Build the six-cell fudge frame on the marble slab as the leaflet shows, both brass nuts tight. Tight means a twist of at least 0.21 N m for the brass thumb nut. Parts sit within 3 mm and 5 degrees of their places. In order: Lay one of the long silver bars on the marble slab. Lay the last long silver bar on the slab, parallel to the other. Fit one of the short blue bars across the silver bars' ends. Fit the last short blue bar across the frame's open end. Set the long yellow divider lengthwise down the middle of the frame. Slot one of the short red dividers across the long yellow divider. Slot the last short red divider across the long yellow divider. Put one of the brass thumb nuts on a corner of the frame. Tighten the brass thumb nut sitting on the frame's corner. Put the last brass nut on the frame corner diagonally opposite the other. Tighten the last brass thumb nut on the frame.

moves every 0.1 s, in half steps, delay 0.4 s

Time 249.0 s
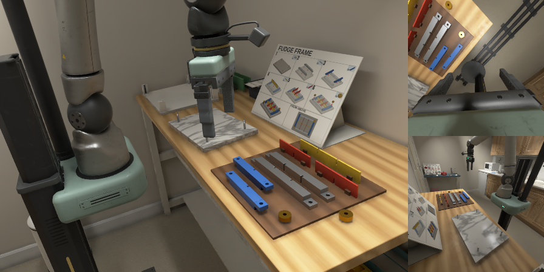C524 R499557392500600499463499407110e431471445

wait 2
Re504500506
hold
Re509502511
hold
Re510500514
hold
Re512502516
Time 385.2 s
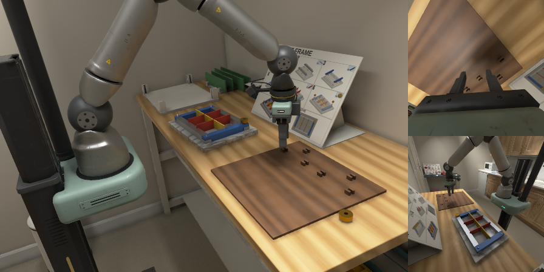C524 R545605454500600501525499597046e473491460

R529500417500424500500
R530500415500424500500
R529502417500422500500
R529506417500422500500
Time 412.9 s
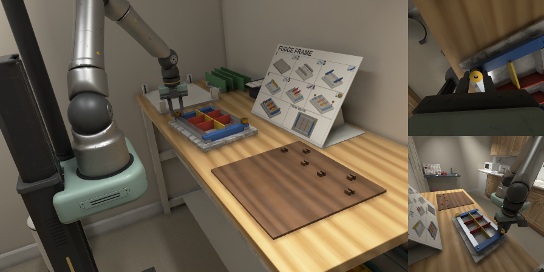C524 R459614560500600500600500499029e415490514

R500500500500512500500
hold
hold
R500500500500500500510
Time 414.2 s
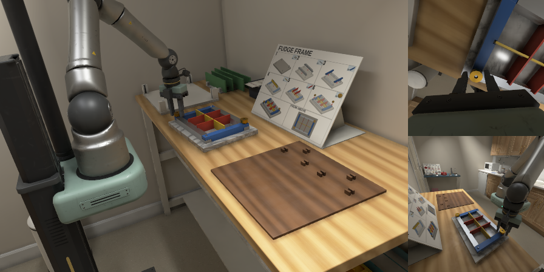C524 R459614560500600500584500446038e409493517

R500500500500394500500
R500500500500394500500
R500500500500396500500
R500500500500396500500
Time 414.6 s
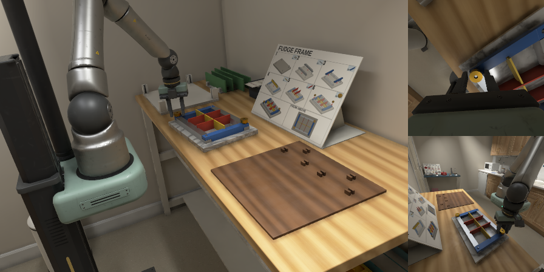C524 R459614560500600500600500506038e415490514

R500500500500396500500
R500500500500394500500e526496492
R500500500500394500500
R500500500498396499500
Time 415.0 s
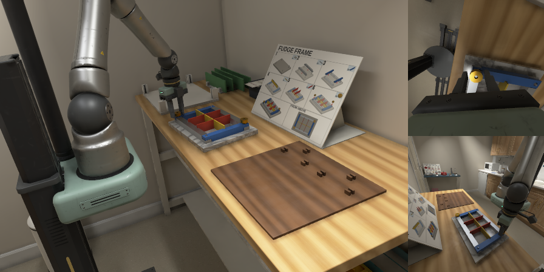C524 R459614560501600500564499577038e422488510

R501500498498396499500
R500500500499394502500
R500500500499394502500
R500500500500396500500
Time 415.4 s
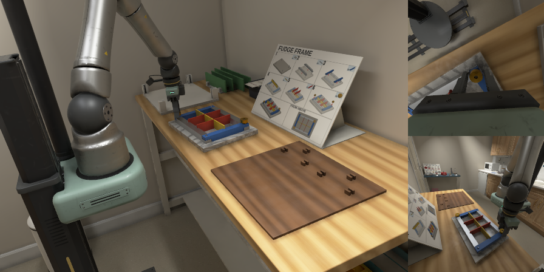C524 R458614560500600501488499599038e429487508

R500500500500396500500
R500500500500396500500
R500500500500396500500
R500500500500394500500
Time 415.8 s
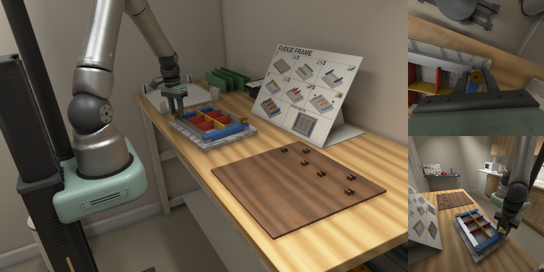C524 R459614560500600500414500552038e438487504

R500500500500394500500
R500500500500396500500
R500500500500396500500
R500502500500396500500
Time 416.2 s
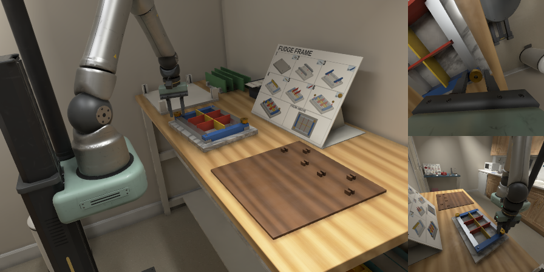C524 R459614560500600500401500484038e443487502

R500502500500396500500
R500500500500394500500
R500500500500404500500
R500500500500422500500
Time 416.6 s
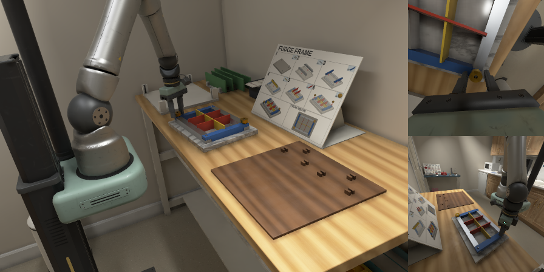C524 R459614560500600500453500412038e452489498

R500500500500448500500
R500500500500478500500
hold
hold
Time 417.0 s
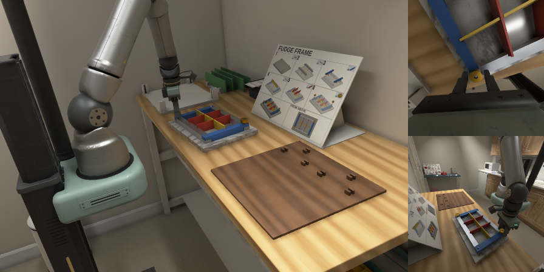C524 R459614560500600500519500402038e458491496

hold
R500500500500500500462
hold
hold
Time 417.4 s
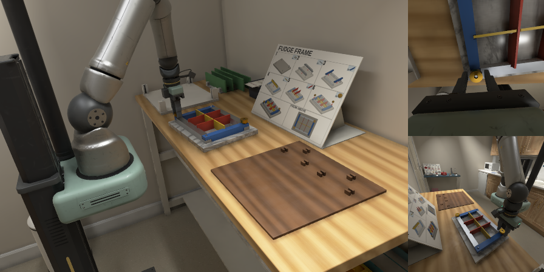C524 R459614560500600500541500409038e460492495

hold
R500500500500516500500
R500500500500542500500
R500500500500568500500
R500500500500588500500
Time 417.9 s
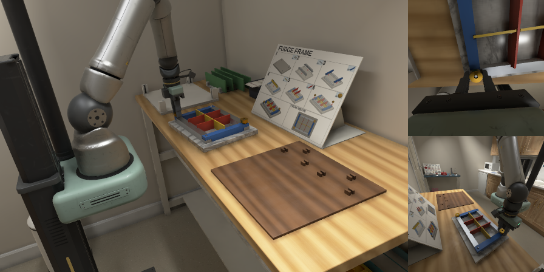C524 R459614560500600500542500409029e460492495

R500500500500600500500
R500500500500606500500e460488514
R500500500500606500500
R500500500500604500500
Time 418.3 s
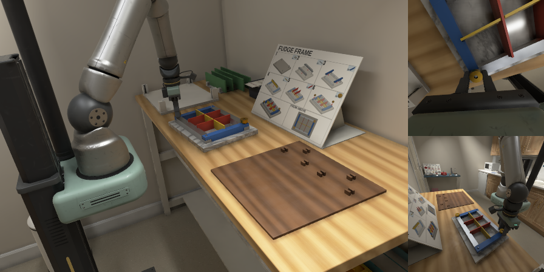C524 R459614560500600500504500400029e457491496

R500500500500604500500
R500500500500606500500
R500500500500606500500
R500500500500604500500
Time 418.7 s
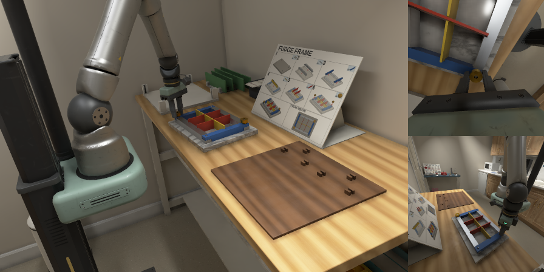C524 R459614560500600500430500428029e449488500

R500500500500604500500
R500500500500606500500
R500500500500606500500
R500500500500604500500
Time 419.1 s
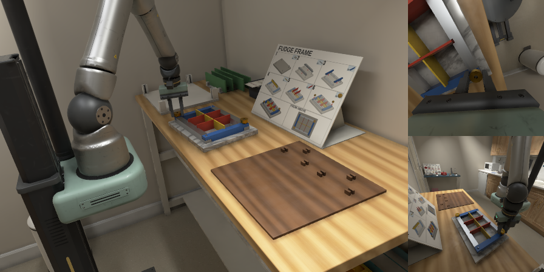C524 R459614560500600500400500501029e442487502

R500500500500604500500
R500500500500606500500
R500500500500606500500
R500500500500604500500
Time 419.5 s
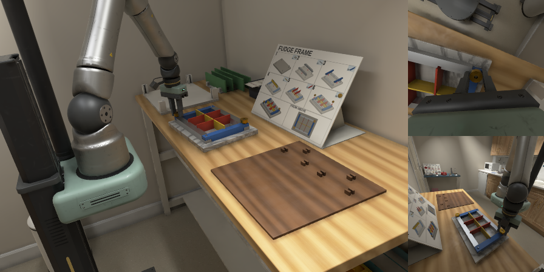C524 R459614560500600500432500573029e436487505

R500500500500604500500
R500500500500606500500
R500500500500606500500
R500500500500604500500
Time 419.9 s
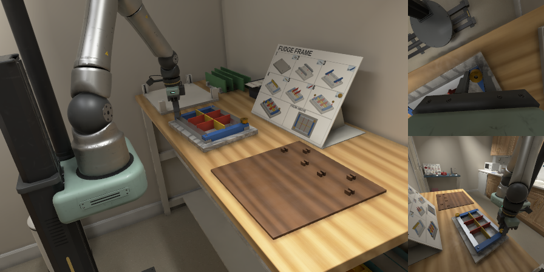C524 R459614560500600500506500600029e429487508

R500500500500604500500e459512516
R500500500500606500500
R500500500498604499500
R500500500498604499500
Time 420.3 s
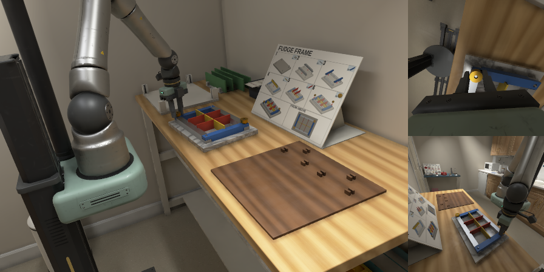C524 R459614560500600500577500564029e422488511

R500500500500596500500
R500500500500578500500
R500500500500552500500
R500500500500522500500
